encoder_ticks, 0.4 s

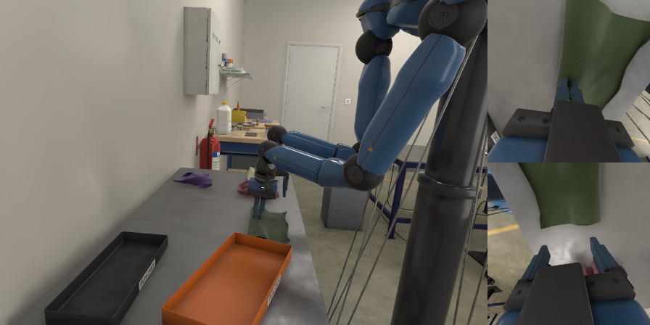R joints 4 -9 114 0 -105 -93, 374 -238 72, 0 0 -100, 100 -3 0, 80. L joints -43 15 80 -4 -91 -49, 427 -90 40, 10 0 -100, -99 3 -10, 8. Torso joints 800. Base. Camera 442 892 469, 4 -97 -24, -100 -6 5
2099,1942,3346,2049,858,991,80,1557,2213,2961,2006,1015,1493,8,800,0,0,2048

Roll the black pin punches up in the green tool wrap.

2099,1943,3345,2049,858,990,80,1559,2218,2950,2006,1016,1492,9,800,0,0,2048
